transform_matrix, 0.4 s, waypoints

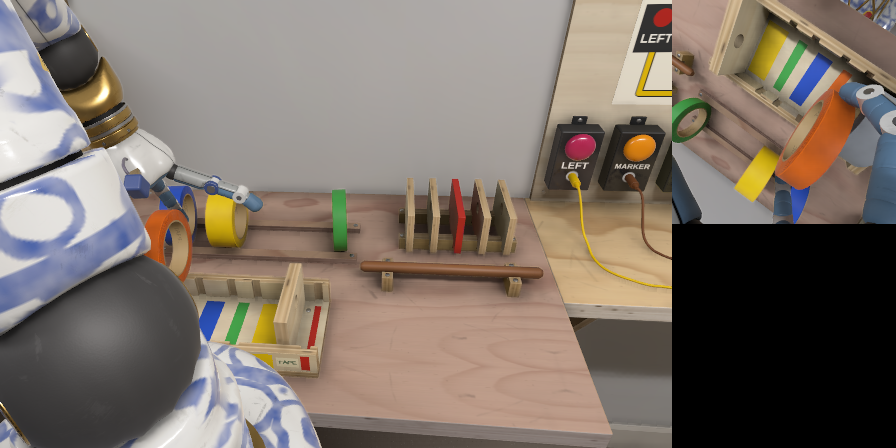R 377 103 149, 1 -33 -94, -1 94 -33, 142, tips 0 -112 126, 57 30 146, -56 30 146. Base. Camera -113 -163 527, 81 11 -58, 11 -99 -4
matrix: -1.000 -0.008 0.011 0.377 -0.011 0.943 -0.334 0.103 -0.008 -0.334 -0.943 0.149; gripper: 0.142; thumb: 0.000 -0.112 0.126; index: 0.057 0.030 0.146; middle: -0.056 0.030 0.146
base: 0.000 0.000 0.000

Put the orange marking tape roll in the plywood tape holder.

matrix: -1.000 -0.006 -0.001 0.353 -0.005 0.945 -0.327 0.105 0.003 -0.327 -0.945 0.122; gripper: 0.129; thumb: 0.000 -0.111 0.127; index: 0.037 0.028 0.147; middle: -0.036 0.027 0.147
